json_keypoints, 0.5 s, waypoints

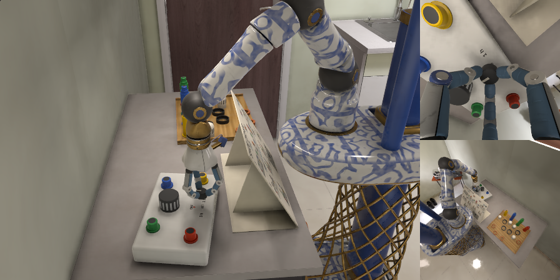R 486 231 911, 0 0 -100, -24 97 0, 23, tips 0 -21 144, 17 10 143, -15 9 143. Base. Camera 494 1039 1552, -4 -86 -51, -100 6 -3
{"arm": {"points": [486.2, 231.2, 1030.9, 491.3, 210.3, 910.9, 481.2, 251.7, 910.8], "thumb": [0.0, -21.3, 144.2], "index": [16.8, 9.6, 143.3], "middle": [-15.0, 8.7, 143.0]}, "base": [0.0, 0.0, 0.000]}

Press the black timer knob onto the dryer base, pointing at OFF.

{"arm": {"points": [485.0, 235.5, 1023.6, 488.8, 222.6, 903.5, 482.1, 249.7, 903.6], "thumb": [0.0, 4.1, 129.8], "index": [-12.5, -9.0, 121.3], "middle": [13.0, -7.3, 123.0]}, "base": [0.1, -0.1, 0.000]}
